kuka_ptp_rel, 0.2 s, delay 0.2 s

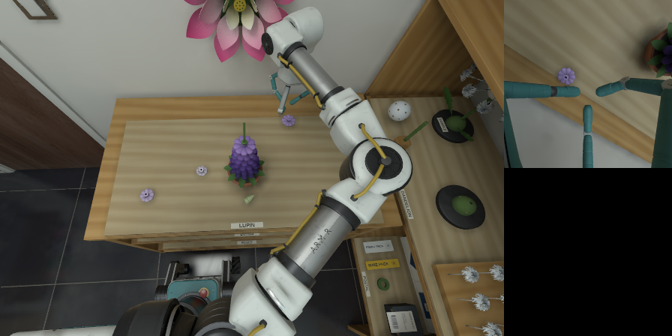R joints 115 50 -103 80 101 -92 -67, 682 -401 925, -1 0 -100, -10 100 0, 27, tips 0 -20 168, 17 10 167, -17 10 167. Torso joints 243. Base. Camera 168 -247 1587, 40 -4 -91, -5 -100 2

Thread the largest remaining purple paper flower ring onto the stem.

PTP_REL {A1 -3.18, A2 -3.02, A3 -1.58, A4 -7.25, A5 0.66, A6 3.46, A7 -4.35}
GRIP(26.7)
